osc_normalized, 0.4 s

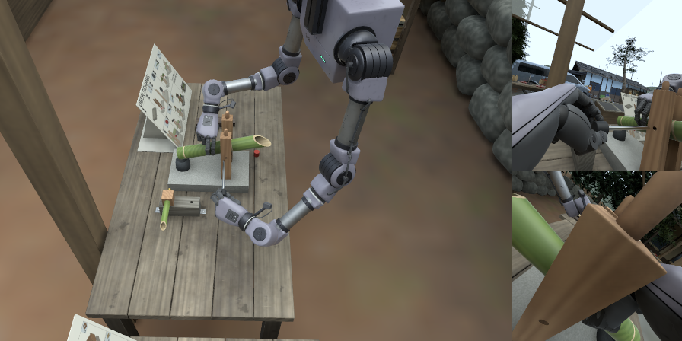R 419 -68 162, 8 11 -99, 38 92 13, 44, tips 15 15 125, 23 73 125, 5 74 125, -12 43 56, -28 40 51. L 438 173 178, 0 -90 -43, -83 24 -50, 15, tips 15 -30 124, 22 -61 125, 5 -60 125, -12 -43 55, -28 -40 51. Base. Camera 646 1003 1327, -23 -60 -76, -95 31 5

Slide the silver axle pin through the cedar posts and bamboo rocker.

[0.000, 0.000, 0.000, 0.000, 0.000, 0.000, 0.40, 0.000, 0.000, 0.000, 0.000, 0.000, 0.000, 0.000, 0.000, 0.000, 0.000, 0.000, 0.000, 0.000, 0.000, 0.000, -0.025, -0.078, 0.000, -0.023, 0.006, -0.022, 0.98, 0.000, 0.000, 0.000, 0.000, 0.000, 0.000, 0.000, 0.000, 0.000, 0.000, 0.000, 0.000, 0.000, 0.000, 0.000, 0.000, 0.000, 0.000]
